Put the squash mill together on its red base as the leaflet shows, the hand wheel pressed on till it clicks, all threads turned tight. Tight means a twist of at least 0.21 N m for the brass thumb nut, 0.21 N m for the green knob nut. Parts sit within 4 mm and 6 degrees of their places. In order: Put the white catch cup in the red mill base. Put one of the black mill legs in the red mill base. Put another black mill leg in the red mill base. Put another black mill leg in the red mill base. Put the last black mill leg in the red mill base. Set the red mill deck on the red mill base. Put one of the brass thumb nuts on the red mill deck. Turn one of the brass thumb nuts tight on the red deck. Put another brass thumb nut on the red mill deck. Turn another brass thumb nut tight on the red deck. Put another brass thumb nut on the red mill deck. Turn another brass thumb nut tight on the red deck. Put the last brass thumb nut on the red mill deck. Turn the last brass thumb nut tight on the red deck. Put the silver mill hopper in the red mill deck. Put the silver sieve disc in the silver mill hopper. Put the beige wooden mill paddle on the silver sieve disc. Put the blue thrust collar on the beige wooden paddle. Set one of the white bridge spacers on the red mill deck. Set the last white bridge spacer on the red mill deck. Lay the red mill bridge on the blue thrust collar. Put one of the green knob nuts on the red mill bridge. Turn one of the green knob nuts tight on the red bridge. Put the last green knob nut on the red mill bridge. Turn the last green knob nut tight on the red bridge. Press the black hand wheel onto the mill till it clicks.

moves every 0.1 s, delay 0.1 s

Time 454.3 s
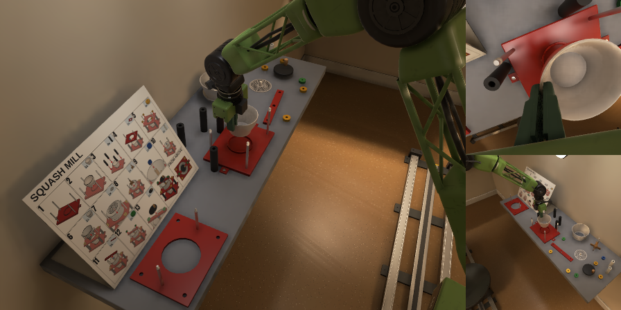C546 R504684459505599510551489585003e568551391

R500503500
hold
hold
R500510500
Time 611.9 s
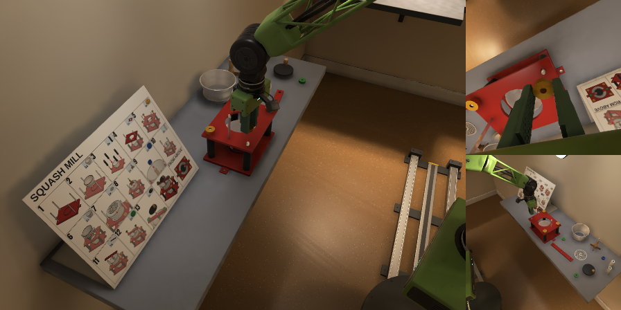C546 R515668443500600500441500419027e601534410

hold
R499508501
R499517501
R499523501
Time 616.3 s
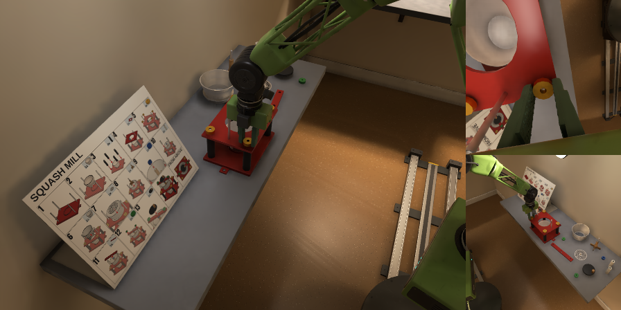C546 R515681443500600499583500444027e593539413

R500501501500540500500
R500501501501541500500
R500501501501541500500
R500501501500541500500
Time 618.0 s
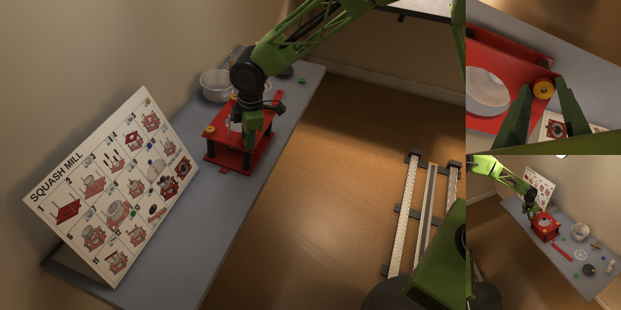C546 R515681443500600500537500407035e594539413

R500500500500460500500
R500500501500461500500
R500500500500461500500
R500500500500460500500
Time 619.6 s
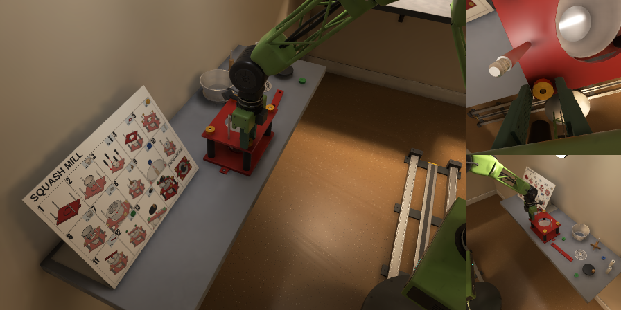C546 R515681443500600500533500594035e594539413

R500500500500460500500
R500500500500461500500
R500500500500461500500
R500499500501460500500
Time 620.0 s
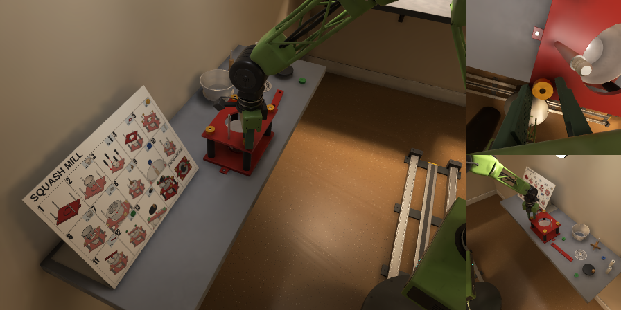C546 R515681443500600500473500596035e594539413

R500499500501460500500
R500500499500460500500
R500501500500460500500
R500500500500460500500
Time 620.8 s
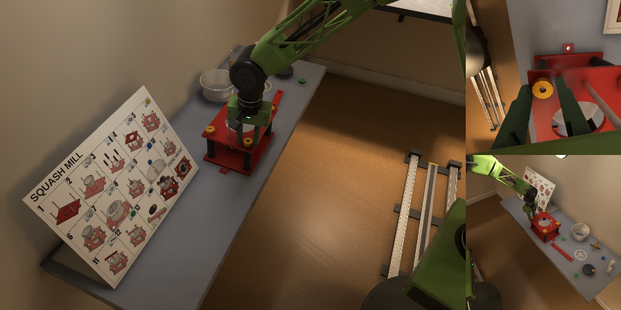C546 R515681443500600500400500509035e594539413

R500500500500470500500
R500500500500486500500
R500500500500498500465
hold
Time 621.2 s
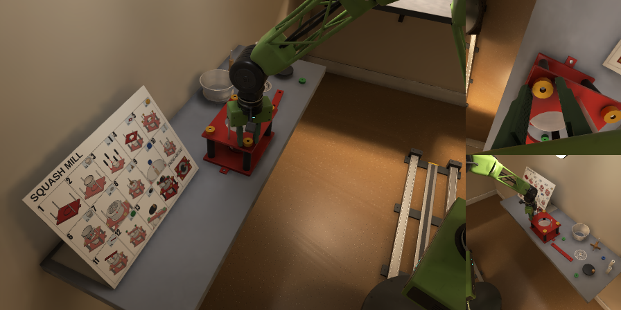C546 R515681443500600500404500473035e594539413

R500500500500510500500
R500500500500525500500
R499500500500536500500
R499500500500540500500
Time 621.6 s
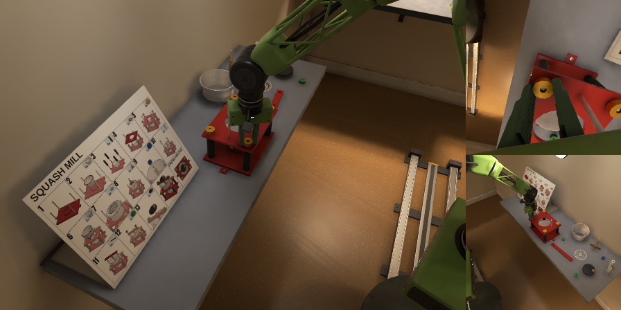C546 R515681443500600500400500499025e594539413

R499500500500540500500
R499500500500540500500
R499500500500540500500
R499500500500540500500
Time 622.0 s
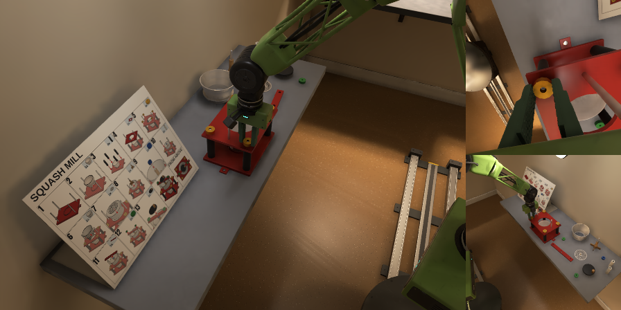C546 R515681443500600500417500556025e594539413

R499500500500540500500
R499500500500540500500
R499500500500540500500
R499500500500540500500
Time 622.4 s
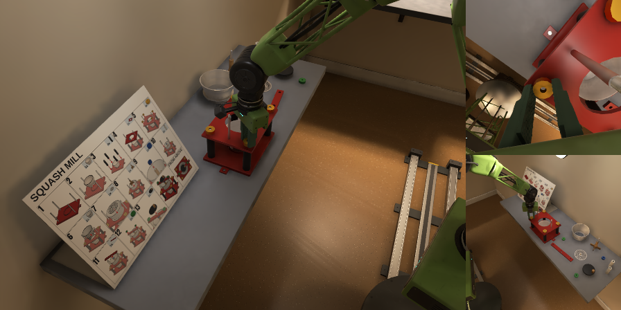C546 R515681443500600500464500593025e594539413

R499500500500540500500
R499500500500540500500
R499500500500540500500
R499500501500540500500
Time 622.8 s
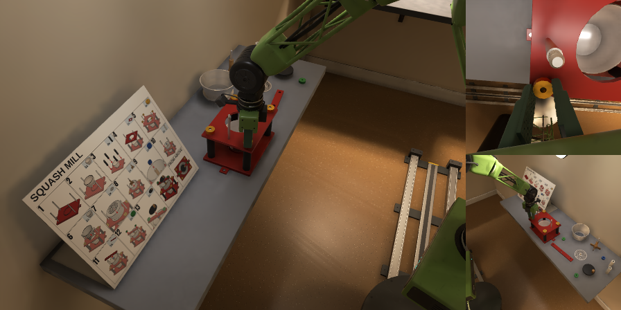C546 R515681443500600500524500597025e594539413

R499500501500540500500
R499500501500540500500
R499500500500540500500
R499500501500540500500
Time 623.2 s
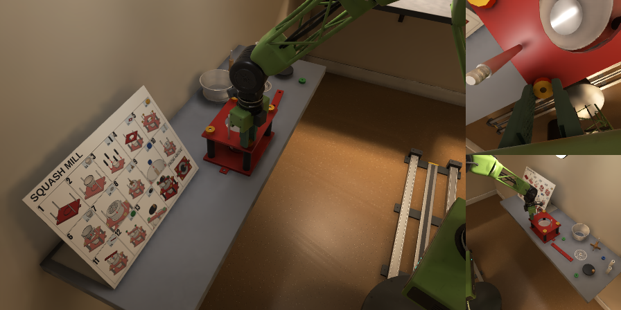C546 R515681443500600500575500566025e594539413

R499500501500540500500
R499500501500541500500
R499500501500541500500
R499500501500540500500
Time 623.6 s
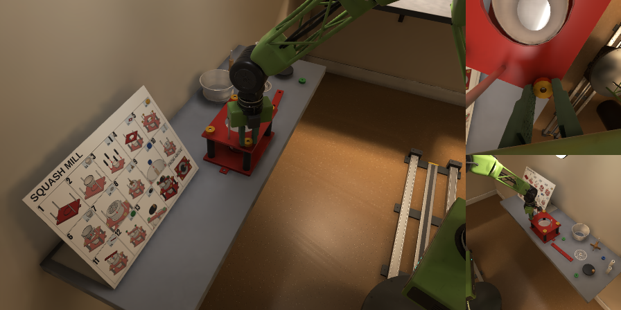C546 R515681443500600500599500511025e594539413

R499500501500540500500
R499500501500540500500
R499500501500540500500
R499500501500540500500
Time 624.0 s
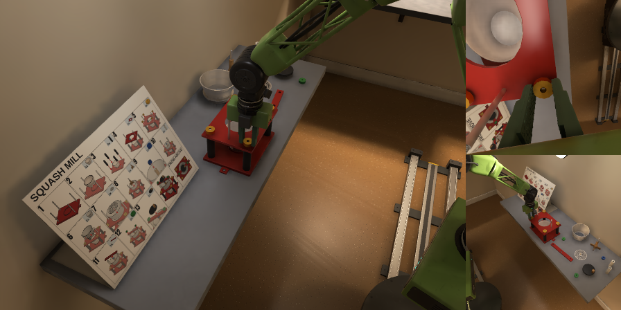C546 R515681443500600500588500452025e594539413

R500500501500540500500
R500500501500540500500
R500500501500540500500
R500500501500540500500
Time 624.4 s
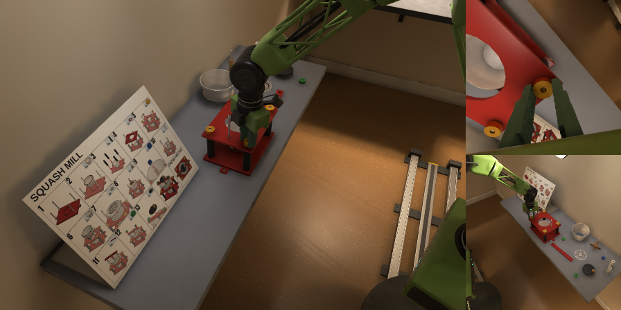C546 R515681443500600500545500411025e594539413

R500500501500540500500
R500500501500537500500
R500500500500523500500
R500500500500508500500
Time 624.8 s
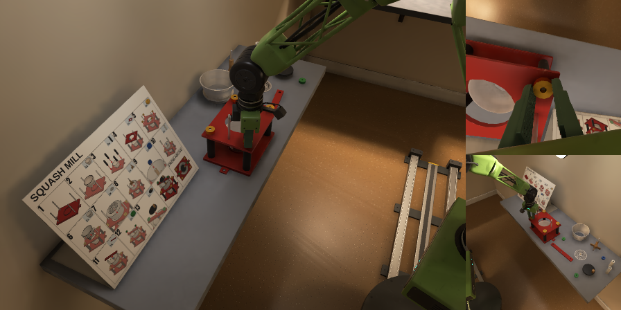C546 R515681443500600500491500400025e594539413

hold
hold
R500500501500500500510
R500500501500496500500
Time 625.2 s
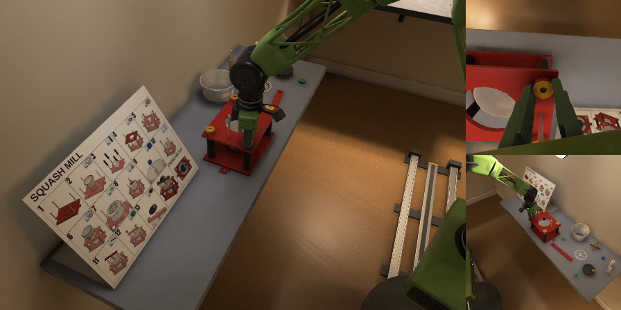C546 R515681443500600500488500401026e594539413

R500500500500482500500
R500500499500467500500
R500500500500460500500
R500500500500459500500
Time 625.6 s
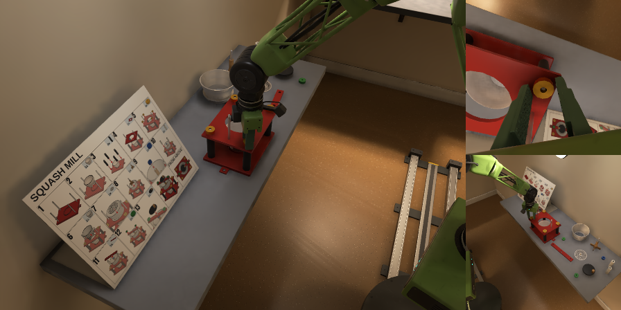C546 R515681443500600500530500405035e594539413

R500500500500460500500
R500500500500460500500
R500500500500460500500
R500500500500460500500
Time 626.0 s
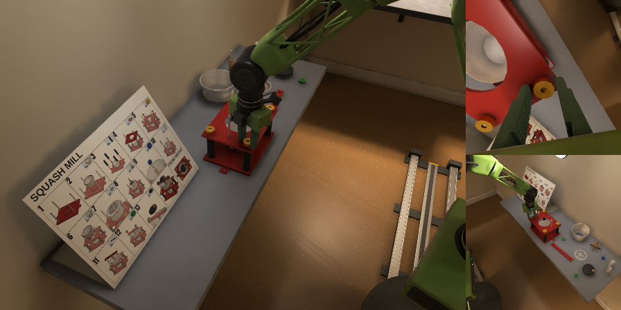C546 R515681443500600500579500439035e594539413

R500500500500460500500
R500500500500459500500
R500500500500459500500
R500500500500460500500
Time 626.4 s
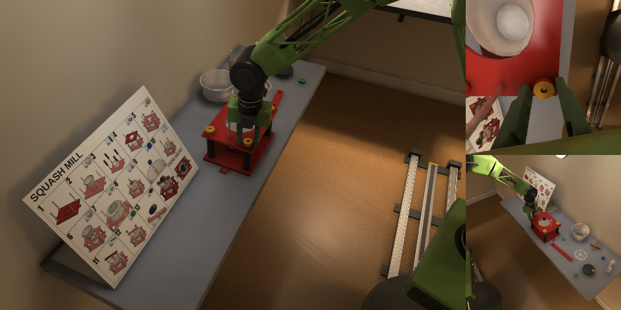C546 R515681443500600500600500497035e594539413

R500500500500460500500
R500500500500460500500
R500500500500460500500
R500500500500460500500
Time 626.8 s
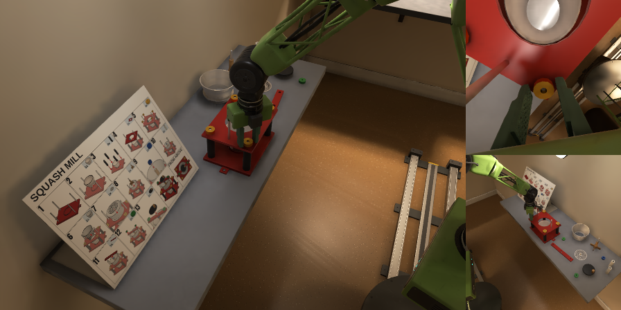C546 R515681443500600500584500555035e594539413

R500500500500459500500
R500500500500459500500
R500500500500460500500
R500500500500460500500
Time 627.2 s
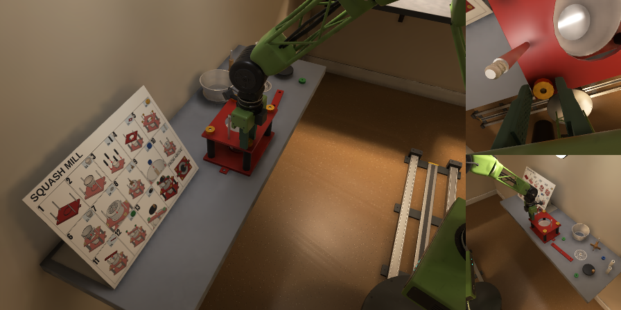C546 R515681443500600500537500593035e594539413

R500500500500460500500
R500500500500460500500
R500500500500460500500
R500500500500459500500
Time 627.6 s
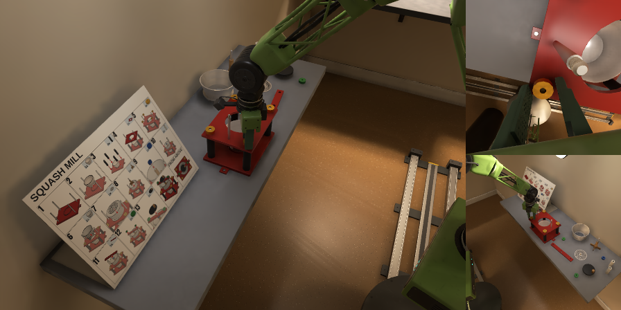C546 R515681443500600500476501597035e593539413

R500500500500459500500
R500500500500460500500
R500500500500460500500
R500500500500460500500
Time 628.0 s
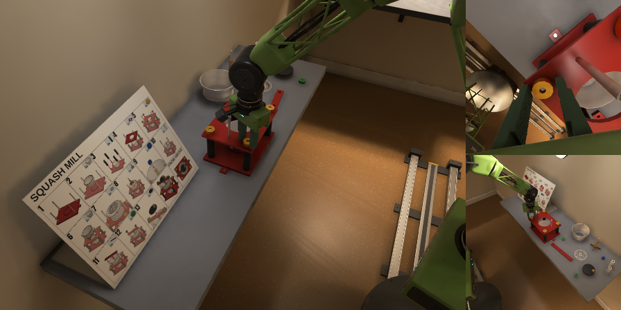C546 R515681443501600500424501565035e593539413

R500500500500460501500
R500500500500460501500
R500499500500459500500
R500500500500459500500
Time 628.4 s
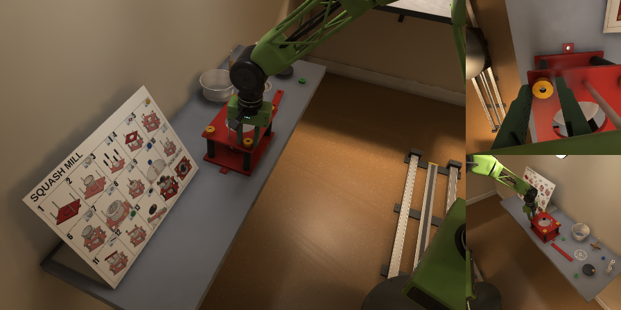C546 R515681443500600500400500509035e594539413

R500500500500460500500
R500500500501460500500
R500500500500460500500
R500500500500468500500
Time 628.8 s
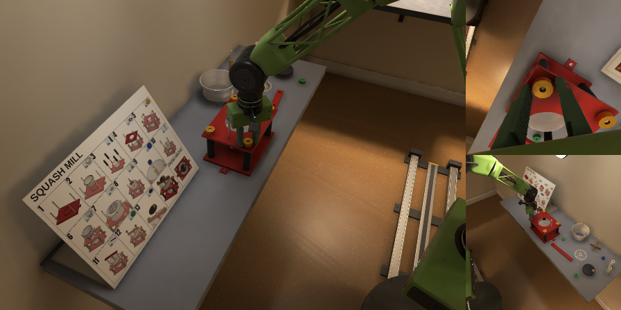C546 R515681443500600500413500450035e594539413

R500500500500484500500
R500500499500497500465
hold
R500500500500509500500
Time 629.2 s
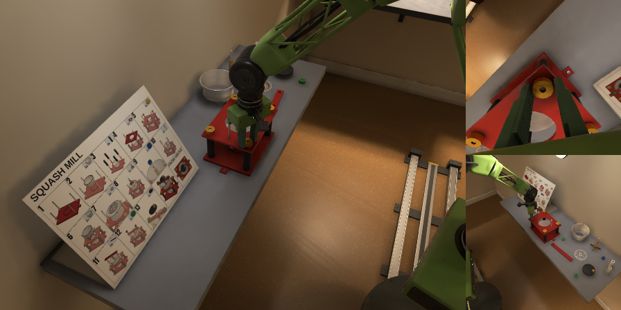C546 R515681443500600500421500439026e594539413

R500500500500525500500
R500500500500536500500
R500500500500539500500
R499500500500540500500
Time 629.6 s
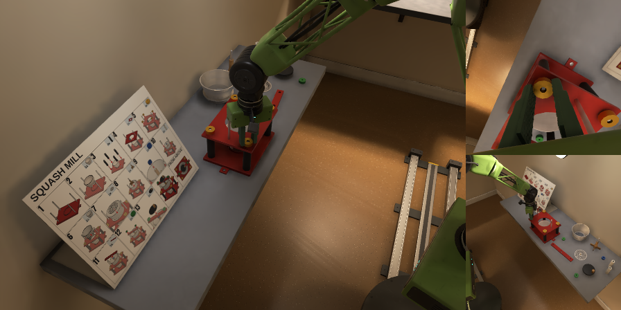C546 R515681443500600500402500482025e594539413

R499500500500541500500
R499500500500541500500
R499500500500540500500
R499500500500540500500
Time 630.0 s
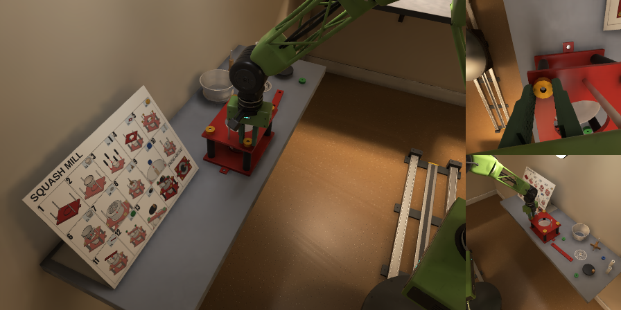C546 R515681443500600500409500542025e594539413

R499500500500540500500
R499500500500540500500
R499500500500541500500
R499500500500541500500
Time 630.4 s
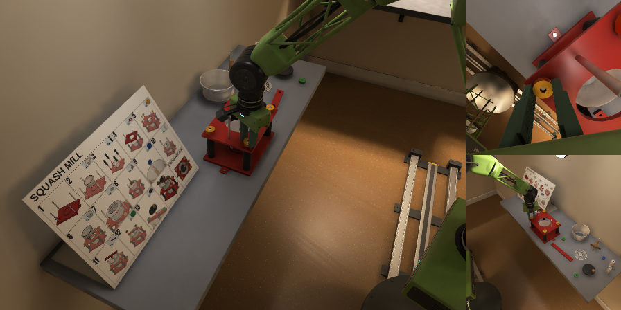C546 R515681443500600500450500587025e594539413

R499500500500540500500
R499500500500540500500
R499500500500541500500
R499500500500541500500
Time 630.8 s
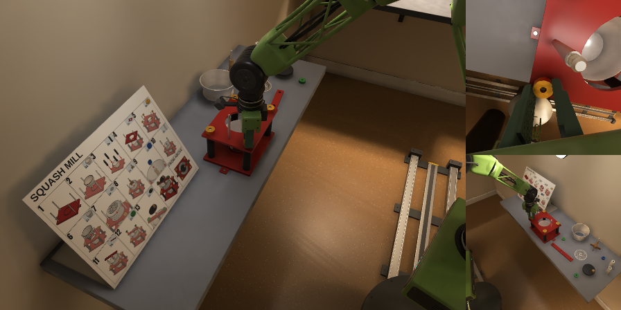C546 R515681443500600500510500600025e594539413

R499500501500540500500
R499500501500540500500
R499500501500540500500
R499500501500540500500
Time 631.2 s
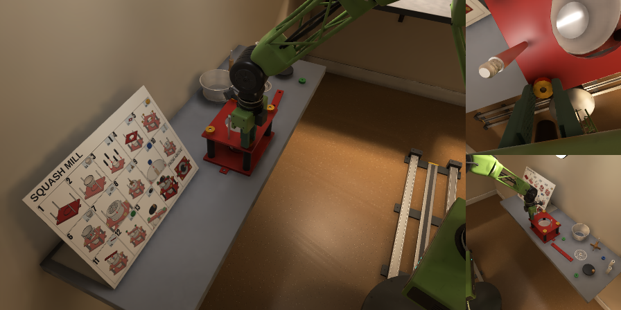C546 R515681443500600500565500576025e594539413

R499500501500541500500
R499500501500541500500
R499500501500540500500
R499500501500540500500
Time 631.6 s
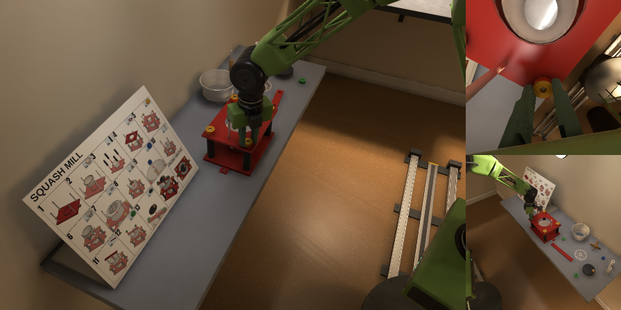C546 R515681443500600500597500524025e594539413

R499500501500540500500
R499500501500540500500
R499500501500541500500
R499500501500541500500
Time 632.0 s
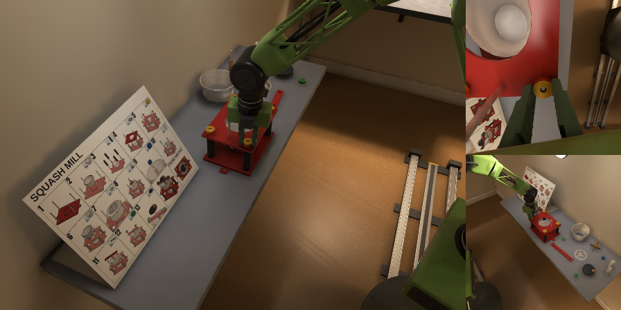C546 R515681443500600500593500464025e594539413

R500500501500540500500
R500500501500540500500
R500500501500541500500
R500500501500541500500
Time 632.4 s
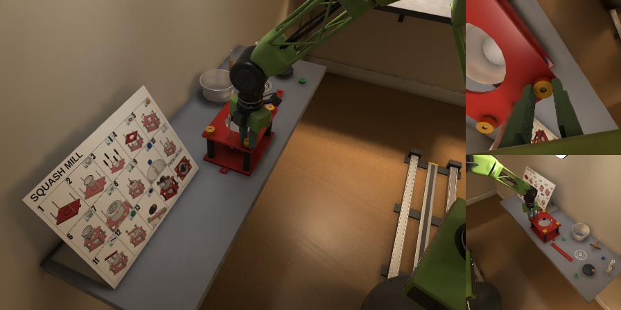C546 R515681443500600500555500416025e594539413

R500500501500540500500
R500500501500540500500
R500500501500539500500
R500500501500527500500
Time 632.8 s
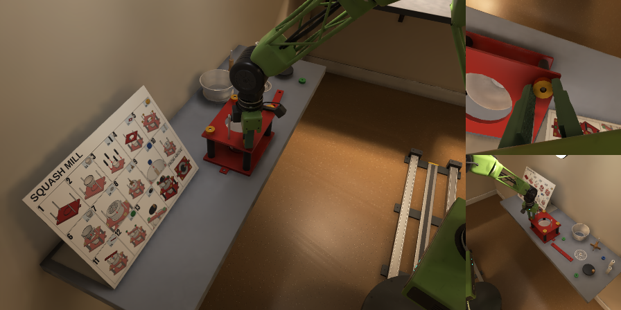C546 R515681443500600500497500400025e593539413

hold
hold
R500500500500499500510
R500500500500496500500
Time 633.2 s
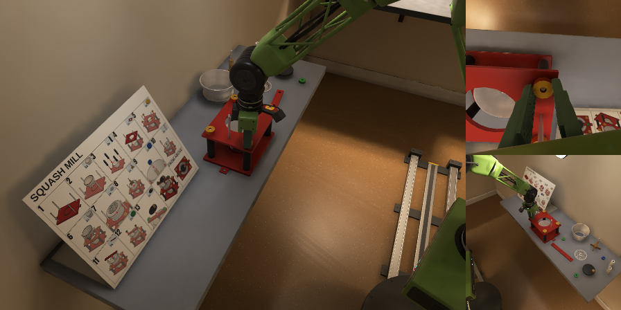C546 R515681443500600500488500401027e593539413

R500500500500483500500
R500500500500469500500
R500500500500462500500
R500500500500460500500
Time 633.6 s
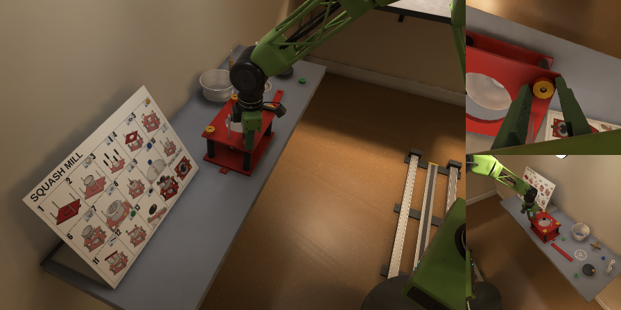C546 R515681443500600500528500404035e594539413

R500500500500460500500
R500500500500461500500
R500500500500461500500
R500500500500460500500
